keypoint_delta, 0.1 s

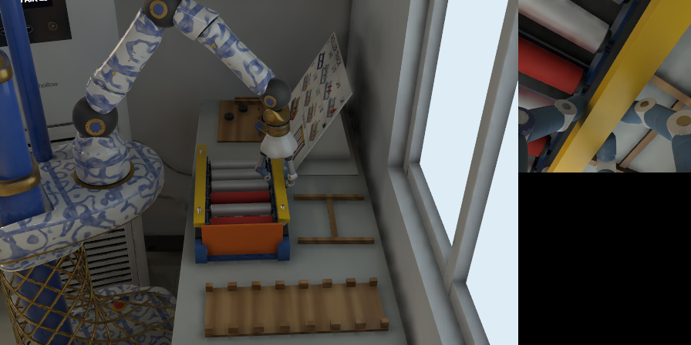R 62 973 1374, 8 100 3, 100 -8 5, 28, tips 0 -25 146, 16 12 145, -17 12 144. Base. Camera 1071, 0 57 82, 100 0 0

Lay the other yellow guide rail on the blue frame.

R499499502514499501485502499t500505498i498496499m501497499 B500500500
